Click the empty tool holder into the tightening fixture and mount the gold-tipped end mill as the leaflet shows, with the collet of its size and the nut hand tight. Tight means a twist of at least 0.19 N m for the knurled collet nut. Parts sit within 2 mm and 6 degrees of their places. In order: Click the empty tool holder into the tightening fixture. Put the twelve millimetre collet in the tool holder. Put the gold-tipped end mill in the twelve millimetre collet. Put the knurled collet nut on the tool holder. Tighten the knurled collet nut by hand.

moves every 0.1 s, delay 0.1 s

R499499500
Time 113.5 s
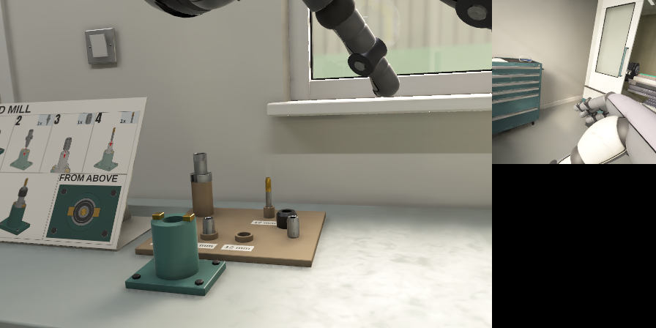C509 R522492292574567496519474405081t513490603i518589604m503590605r489590602e481414269

R500500500
R502502503501498502500
R505507509501494506500
R509512517502489511500
R514518526504484516500e531502495
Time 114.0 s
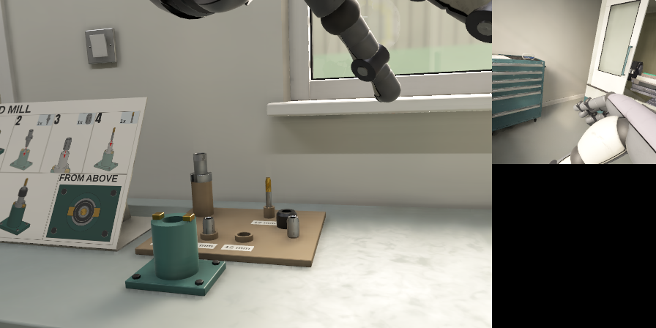C509 R523494294571570501525477406081t513490603i518589604m503590605r489590602e483415268

R516523535505479520500e541505492
R517526542507473523500e550508489
R516528548508468525500e556512485
R514527553510463526500e561517481
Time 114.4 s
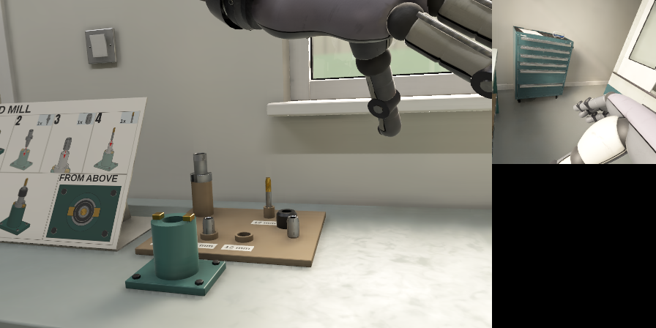C509 R531503306550582526552495415081t513490603i518589604m503590605r489590602e496417263

R510525555512458525500e564523477
R507522554515455523500e565529473
R503517550517452519500e564535469
R499512544519451515500e561541466
